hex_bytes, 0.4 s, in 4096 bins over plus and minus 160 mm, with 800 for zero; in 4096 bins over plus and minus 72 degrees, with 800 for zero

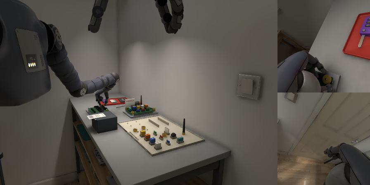R -8 -39 304, 0 100 0, 100 0 6, 96, tips 15 -12 123, 21 106 124, 4 106 125, -13 107 122, -28 104 102. L -261 369 1306, 0 100 1, 96 0 -29, 15, tips 15 -25 124, 16 -68 126, 7 -44 74, -10 -40 66, -22 -40 59. Base. Camera 414, 0 21 98, 100 0 0

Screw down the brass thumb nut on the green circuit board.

8008008008008008000008008008008008008008008008008008008008008008008027FD81B8027FC7C9DA98017E380080181D801800800800800800800800800800800800800
